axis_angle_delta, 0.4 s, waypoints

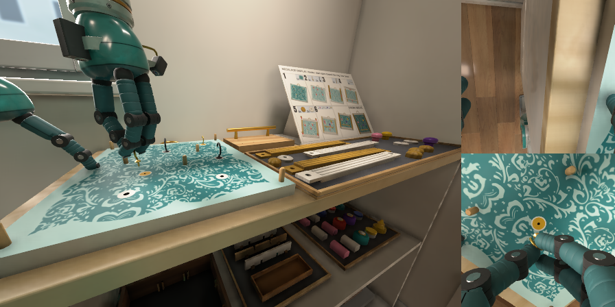R 434 15 870, 0 0 -100, -70 -72 0, 0, tips 0 -7 146, 12 5 147, -12 4 146. L 504 167 817, 2 -17 -99, 2 -99 17, 126, tips 0 75 145, 12 -74 147, -12 -74 147. Base. Head -23 17. Camera 176 -36 924, 88 -37 -29, -39 -92 0

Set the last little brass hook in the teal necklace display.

right position: 0.6 -0.6 -0.8; rotation: 0.56 0.54 -0.63 3.5; thumb: 0.0 0.2 -0.1; index: 0.0 -0.4 -0.1; middle: 0.0 -0.1 0.0
left position: -0.1 0.2 -1.4; rotation: 0.98 0.21 0.05 4.4; gripper: 11.8; thumb: 0.0 -1.6 0.6
base: 0.0 0.0 0.0
head: 0.1 0.0
